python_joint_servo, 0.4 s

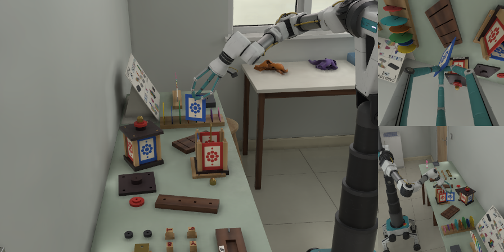R joints 54 67 -74 124 32 -74 -6, 607 -355 245, 58 -18 -80, 34 94 4, 0, tips 0 -8 199, 5 3 199, -4 3 199. Torso joints 502. Base. Camera 708 1389 872, -4 -92 -40, -100 5 -3
arm.servo_j([0.937, 1.177, -1.284, 2.161, 0.556, -1.296, -0.109])
arm.gripper.move(0.000)
arm.move_thumb(0.000, -0.008, 0.199)
arm.move_index(0.005, 0.003, 0.199)
arm.move_middle(-0.004, 0.003, 0.199)
torso.move(0.502)
base.move(0.000, 0.000, 0.000)

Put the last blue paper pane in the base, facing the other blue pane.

arm.servo_j([1.015, 1.311, -1.233, 2.283, 0.783, -1.127, -0.487])
arm.move_thumb(0.000, 0.000, 0.196)
arm.move_index(-0.004, -0.003, 0.195)
arm.move_middle(0.005, -0.003, 0.195)
